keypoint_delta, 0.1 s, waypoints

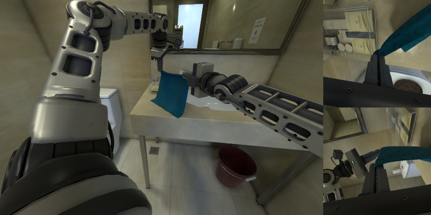R 102 117 467, -37 6 93, 4 100 -5, 2. L -8 123 639, 1 93 36, -38 33 -86, 2. Camera 1104, 0 51 86, 100 0 0

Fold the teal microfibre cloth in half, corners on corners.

R503500502502503501502494501 L506502501498500500502496507
